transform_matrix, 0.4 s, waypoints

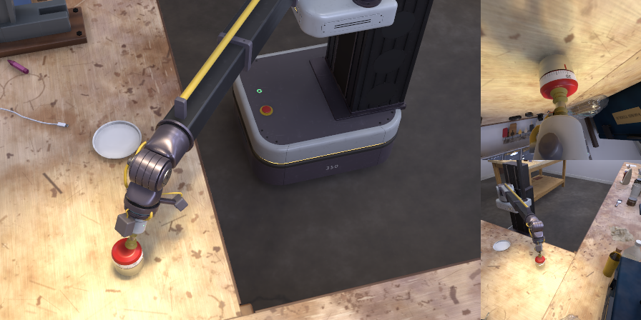R 747 882 56, 37 31 -87, -51 86 9, 40. Camera 694 1586 1266, -15 -58 -80, -97 25 0
matrix: -0.775 -0.510 0.373 0.747 -0.414 0.856 0.311 0.882 -0.478 0.087 -0.874 0.056; gripper: 0.040

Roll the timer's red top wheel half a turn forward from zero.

matrix: -0.891 -0.205 0.404 0.747 -0.118 0.966 0.230 0.888 -0.438 0.157 -0.885 0.044
